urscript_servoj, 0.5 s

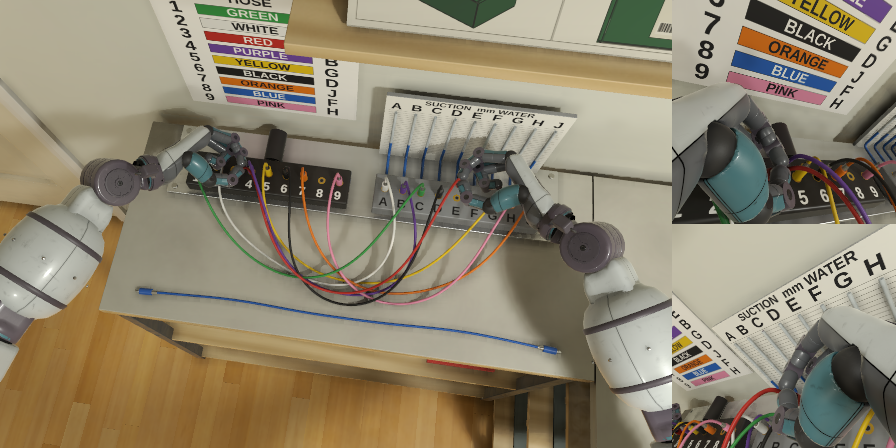R joints 105 48 -69 80 120 -31 28, 940 -150 144, -1 92 -40, 100 2 1, 0, tips 24 49 134, 29 66 136, 9 56 78. L joints 106 53 -73 76 119 -38 22, 933 257 75, -2 -83 -56, -100 -1 6, 0, tips 23 -49 135, 28 -66 136, 9 -56 78. Torso joints 292. Base. Camera 478 -9 1094, 34 6 -94, 16 -99 -1
servoj([1.8412, 0.8413, -1.1967, 1.3979, 2.1014, -0.5435, 0.4829]) # right
rq_move(255) # right
set_thumb([0.024, 0.049, 0.134]) # right
set_index([0.029, 0.066, 0.136]) # right
set_middle([0.009, 0.056, 0.078]) # right
servoj([1.8578, 0.9303, -1.2705, 1.3211, 2.0811, -0.6661, 0.3923]) # left
rq_move(255) # left
set_thumb([0.023, -0.049, 0.135]) # left
set_index([0.028, -0.066, 0.136]) # left
set_middle([0.009, -0.056, 0.078]) # left
set_torso([0.292])
set_base([0.000, 0.000, 0.0000])

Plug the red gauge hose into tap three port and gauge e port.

servoj([1.8427, 0.8397, -1.1983, 1.3959, 2.1005, -0.5446, 0.4852]) # right
rq_move(254) # right
set_thumb([0.026, 0.061, 0.127]) # right
set_index([0.030, 0.056, 0.130]) # right
servoj([1.8467, 0.9282, -1.2615, 1.3089, 2.0915, -0.6695, 0.3747]) # left
set_thumb([0.028, -0.073, 0.120]) # left
set_index([0.032, -0.045, 0.122]) # left
set_base([0.000, 0.000, 0.0001])
